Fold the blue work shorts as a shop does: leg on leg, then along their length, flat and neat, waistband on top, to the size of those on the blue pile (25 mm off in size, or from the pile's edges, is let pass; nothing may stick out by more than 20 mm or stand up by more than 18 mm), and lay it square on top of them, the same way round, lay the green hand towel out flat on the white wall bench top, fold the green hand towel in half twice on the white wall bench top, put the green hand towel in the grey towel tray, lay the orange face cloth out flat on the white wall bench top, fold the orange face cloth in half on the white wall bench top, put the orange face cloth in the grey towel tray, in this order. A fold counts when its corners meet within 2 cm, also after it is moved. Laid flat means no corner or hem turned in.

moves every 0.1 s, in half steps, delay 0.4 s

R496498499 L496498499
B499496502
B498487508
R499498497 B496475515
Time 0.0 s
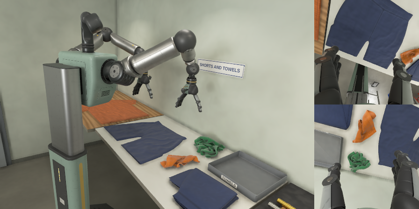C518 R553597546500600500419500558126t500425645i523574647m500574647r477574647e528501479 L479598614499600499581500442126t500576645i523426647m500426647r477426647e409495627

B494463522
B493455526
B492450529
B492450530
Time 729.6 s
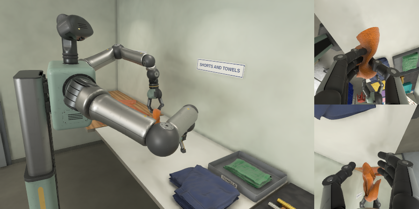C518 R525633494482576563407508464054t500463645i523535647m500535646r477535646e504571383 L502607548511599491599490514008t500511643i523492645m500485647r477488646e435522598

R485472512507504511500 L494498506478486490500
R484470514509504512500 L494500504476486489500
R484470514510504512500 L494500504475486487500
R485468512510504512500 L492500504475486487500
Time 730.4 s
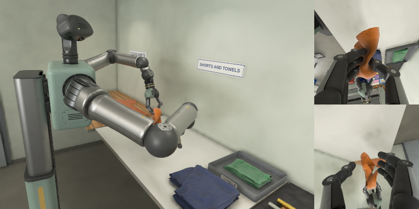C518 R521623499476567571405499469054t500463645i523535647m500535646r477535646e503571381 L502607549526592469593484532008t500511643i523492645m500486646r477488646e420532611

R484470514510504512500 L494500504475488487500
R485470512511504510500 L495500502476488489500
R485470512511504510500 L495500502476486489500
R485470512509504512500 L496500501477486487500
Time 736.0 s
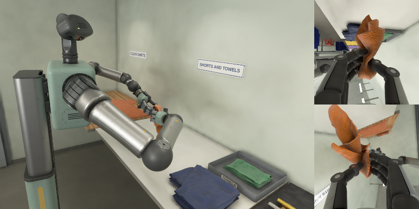C518 R506608531472522593405482476013t500485644i523514646m500515646r477516646e502589390 L500608551562553442572488568006t500510643i523493644m500486646r477489646e386555622

Rt500504499m500497499r500497499
Ri500498500r500498500
hold
Rm500496499r500499500
Rt500504499i500498500r500499500
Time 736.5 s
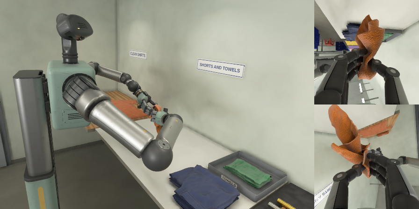C518 R506608531472522593405482476002t500492642i523509645m500512645r477511645e502589390 L500608551562553442572488568006t500510643i523493644m500486646r477489646e386555622

hold
Rr500498500
Rm500495499
Ri500499500
Rt500504499m500494499r500499500
Rt500505498
Ri500499500r500499500
Rt500506498 Lr500505499
Ri500499500m500494498r500499500 Lt500496498i500498501m500505498r500502499
Rr500499500 Lt500504500i500492502m500499499r500496500
Ri500499500m500493498 Lt500510501i500489502m500496500r500493500
Rr500499500 Lt500510502m500495501r500493501
Ri500499500r500499500 Lt500509502i500494501r500495501
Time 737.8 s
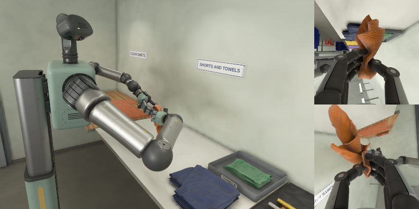C518 R506608531472522593405482476001t500493643i523505645m500512646r477507645e502589390 L500608551562553442572488568006t500510643i523493644m500486646r477489646e386555622

Rm500492498 Lt500504501m500498500
Rt500506498r500499500 Lt500504500i500496500m500496500r500496500
Rt500506497i500499499
Rt500507497 Li500497500
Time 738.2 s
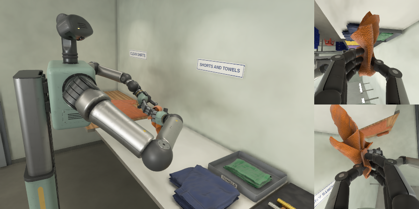C518 R506608531472522593405482476001t500493643i523504645m500512647r477506645e502589390 L500608551562553442572489568016t500517644i523484646m500483646r477484646e386555622

Ri500499500m500492497r500499500
Ri500499500 Lt500504500i500496500m500497500r500497500
hold
hold
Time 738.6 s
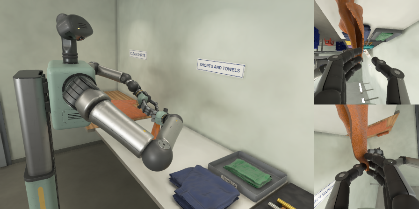C518 R506608531472522593405482476001t500493643i523503644m500512647r477505645e502589390 L500608551563553442572489568026t500522645i523479646m500479647r477479647e386555622

hold
Lt500503500i500497500m500496500r500496500
L496496501t500502500i500499500m500498500r500498500
L493492502t500505500i500496500m500495500r500495500
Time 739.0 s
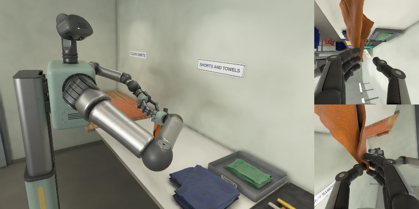C518 R506608531472522593405482476000t500493643i523502644m500512647r477504645e502589390 L500608551563553442572489568031t500525645i523476646m500477647r477477647e386555622

L490488503t500501500i500499500m500499500r500499500
R499498497499500497500 L488486504t500504500i500495500m500496500r500496500
R499496497497500497500 L487484506t500501500i500498500m500499500r500499500
R501494498493498495500 L487482508t500505500i500495500m500496500r500495500
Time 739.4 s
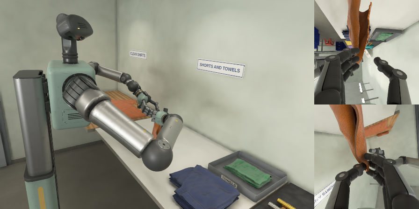C518 R506608531472522593405482476000t500493643i523502644m500512647r477504645e502589390 L500607551563553442572489568037t500528645i523474646m500474647r477474647e386555622

R503492497489498494500e518476509 L484482509t500507500i500494500m500494500r500494500
R504490495486498491500r500499500 L483484511t500506500r500494500
R504486495483496488500 L483488513
R504484495479494486500 L484490515
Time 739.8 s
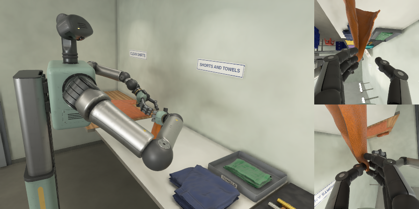C518 R506607530472524593404483476000t500493643i523502644m500512647r477504645e502588390 L498605552563553442572489568042t500531645i523471646m500471647r477471647e383554623

R506484496476494485500 L484492515
R506484496474496484500 L486496516497504501500
R506484494476496485500t500507497 L488498517497506501500
R506484494476494485500 L489502519497506501500
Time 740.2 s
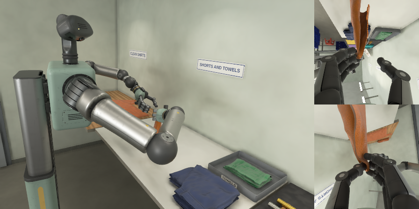C518 R507606530472535590404487476000t500493643i523502644m500512647r477504645e506583392 L495602555563553443572488568053t500536645i523465646m500466647r477465647e378553622

R506484494474494484500 L487506519498508499500
R504484495474494484500i500499500m500491497 L489510519498510499500
R504486495476496485500 L491512520497510501500
R506484496476496483500 L491516520497508503500
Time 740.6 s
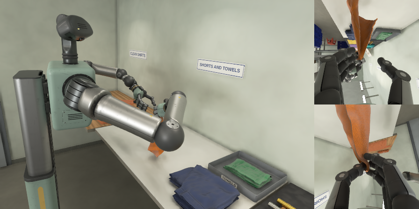C518 R509603529474555579404494473000t500494643i523502644m500512647r477503645e512572400 L492601560561552440574490566054t500537645i523465646m500465647r477465647e374553622

R506482494476494483500 L491520520497508501500
R506484494474494484500t500507497e513438553 L493524521497510501500
R504486495474496484500e509426550 L494526521497510501500
R506484496476496483500e502418547 L494528521497508501500
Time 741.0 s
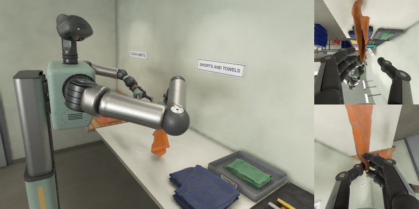C518 R510601528479572566404499470000t500494643i523502644m500512647r477503645e517562409 L490604564556551435579492561054t500537645i523465646m500465647r477465647e373554622

R504484495476496485500e498422546 L494530521499508502500e519504500
R505484493478496486500e494428547 L495526519500508500500e519500500
R504486495481496487500e491436542 L498520516498506499500
R505492493484496490500e490448535 L498522512
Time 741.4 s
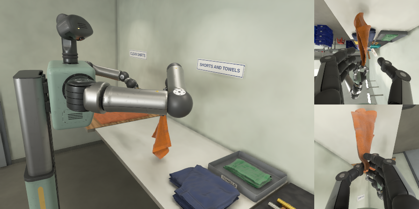C518 R512598527485584553406504467000t500494643i523502644m500512647r477503645e519551417 L489608569551550431582494556054t500537645i523465646m500465647r477465647e374554622

R502492494488498491500e490460526 L499516508500504500500
R499494496491498495500e493474521 L497510503
R499494496 L497506501
R499498496498500499500
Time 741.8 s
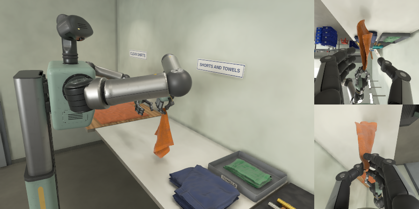C518 R513595526494593536408509462000t500494643i523501644m500512647r477503645e517532428 L488615574547549427586495551054t500537645i523465646m500465647r477465647e378555622

hold
R499498497
R499498497
hold
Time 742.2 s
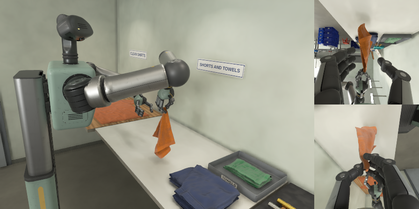C518 R514595526496595531409509460000t500494643i523501644m500512647r477503645e516529430 L488618575546549426586495550054t500537645i523465646m500465647r477465647e379556622

hold
L501496496
R499498496
L499498496
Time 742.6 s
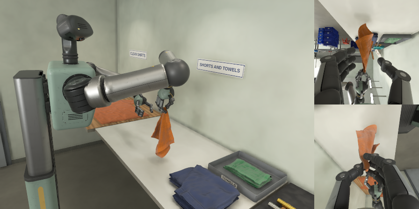C518 R514595526496595531409509461000t500494643i523501644m500512647r477503645e516529430 L488618575546549426586495550054t500537645i523465646m500465647r477465647e379556622

hold
hold
hold
hold
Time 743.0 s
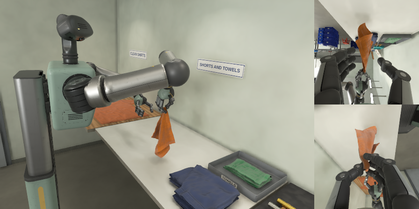C518 R514595526496595531409509461000t500494643i523501644m500512647r477503645e516529430 L488618575546549426586495550054t500537645i523465646m500465647r477465647e379556622

hold
hold
hold
hold
